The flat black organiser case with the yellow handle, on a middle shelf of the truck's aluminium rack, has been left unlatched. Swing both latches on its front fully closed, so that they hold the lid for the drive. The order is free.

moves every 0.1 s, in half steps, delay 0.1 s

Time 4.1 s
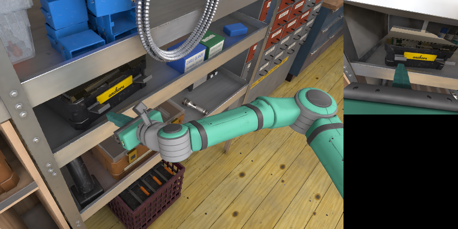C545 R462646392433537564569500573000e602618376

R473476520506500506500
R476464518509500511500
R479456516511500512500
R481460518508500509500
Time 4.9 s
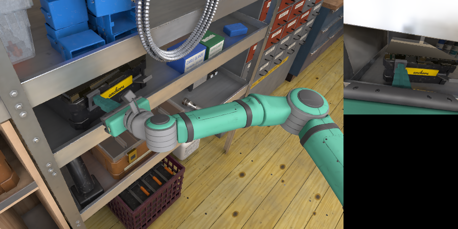C545 R452635399430526567569500573000e596617375

R491500508
R493500507
R493502507
hold
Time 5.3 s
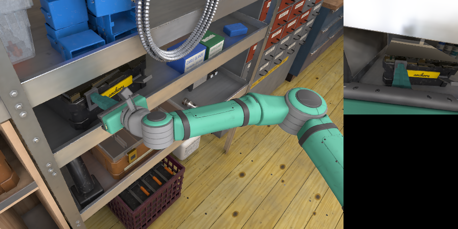C545 R450634400430526567569500573000e595617375

R496504505
hold
hold
hold
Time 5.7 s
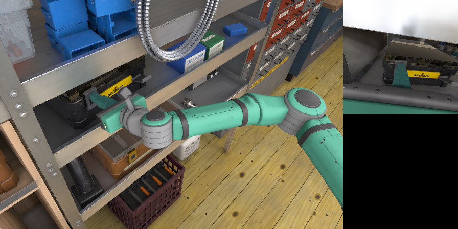C545 R450635401430526566569500573000e594618375

R512502497499502498500
R529502493499506498500
R552500492499512498500
R572500493499520498500e527502504
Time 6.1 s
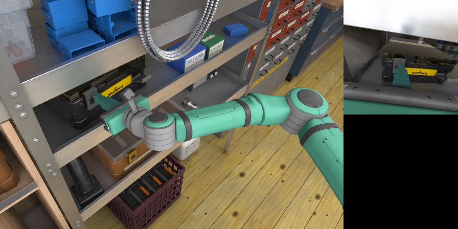C545 R454635400432526568571500571000e596617375

R589502501497526499500
R595506514496532498500
R594510529498534497500
R583514541499534498500e513480501
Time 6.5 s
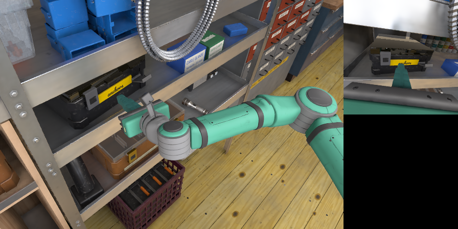C545 R473636402447528580583500556000e602617376

R564516546497528499500e511468498
R542514542499520498500e506474498
R524510529499512498500
R510504515
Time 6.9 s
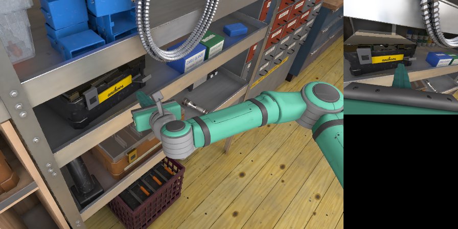C545 R485639411462529587592500540000e605613376

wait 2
R500500500
hold
R501500502
R511504509500506500500e501482497
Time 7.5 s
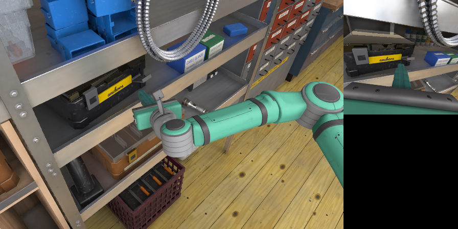C545 R485639412463530588592500539000e605612376

R523508521500510500500e499466496
R532510529499514498500e503476498
R535514539497514499500e507496500
R527520544497512499500
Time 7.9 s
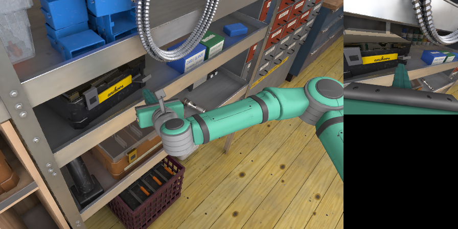C545 R490641416468530590594500533000e605608375

R518520548500508500500
R503518544500504500500
R493516540
R483510533
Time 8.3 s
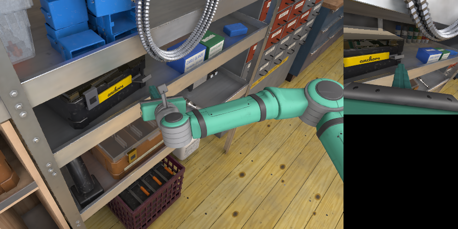C545 R493645426474531592596500527000e606610376

R483502528
R481492525506500501500e483486497
R479482526511500502500e478468493
R476468521518498505500e473456489
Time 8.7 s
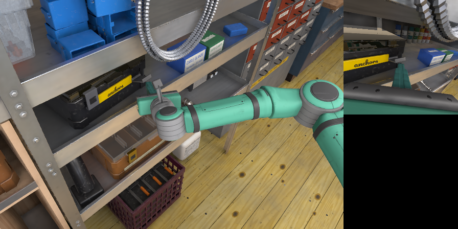C545 R490646432474529592596500527000e603610375

R480458520522500507500e473456489
R481458518518500505500e476470489
R482464517511500502500
R484478513506500501500
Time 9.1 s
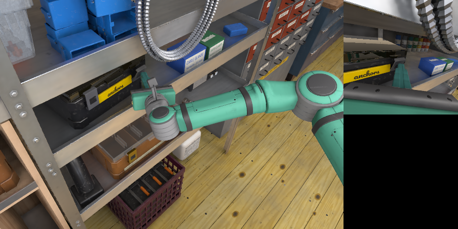C545 R485638436473516595596500527000e598602373

R485490510
R489496509
R491500508
R492500506
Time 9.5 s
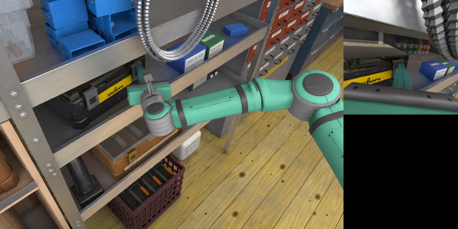C545 R482635439473514595596500527000e595602372

R492502506
R493502504
hold
R498502501
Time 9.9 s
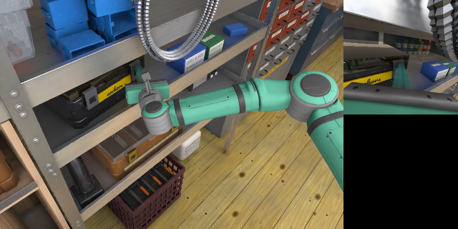C545 R481635440473513595596500527000e594602372

hold
hold
R507500488500498500500
R514500474500494500500
R527494453497492499500
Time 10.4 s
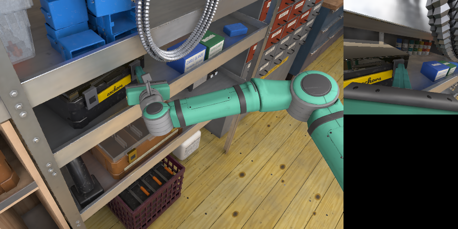C545 R482635438472513595596500528000e594602372

R536492435493488497500
R539484417489486495500
R536480409487484494540
R530474404480482492540
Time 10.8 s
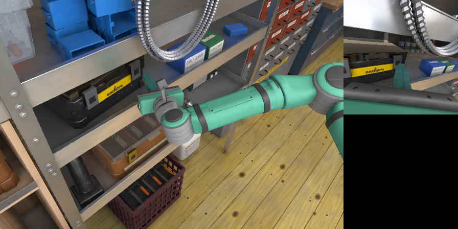C545 R489633424464519591593500537000e606596373

R525470407476482489540e556452487
R516472420479486490540e545486496
R512480439482488491540e532504501
R506488462487492494540
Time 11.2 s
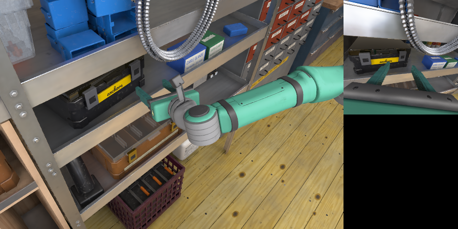C545 R494627406456534583588500547089e617588371

R502492482493496497539
hold
hold
R500500500
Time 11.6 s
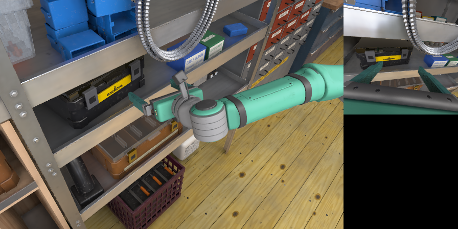C545 R495626402454539580587500550128e620587371

hold
hold
hold
hold
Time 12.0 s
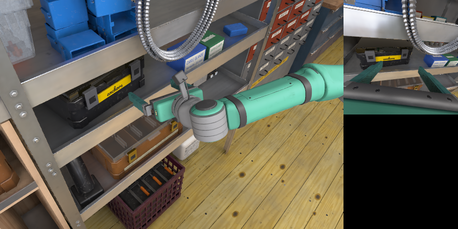C545 R495626402454539580587500550128e620587371

hold
hold
hold
hold
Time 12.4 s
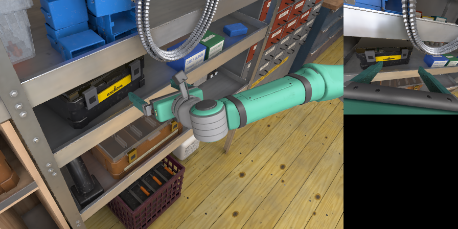C545 R495626402454539580587500550128e620587371

done
